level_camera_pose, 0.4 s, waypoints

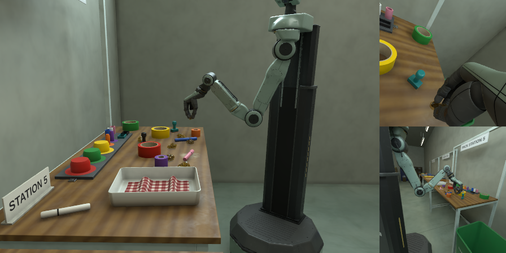R 10 305 1682, 0 100 0, -77 0 63, 6, tips 20 41 149, 31 65 150, 8 67 150, -14 49 76. Base. Camera 1246, 0 22 98, 100 -1 0
R502576670500600500423500563006t500500500i500500500m500500500r500500500 B500500500

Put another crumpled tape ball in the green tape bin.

R494580697500600500419500558000t500503500i500499500m500498499r500500502
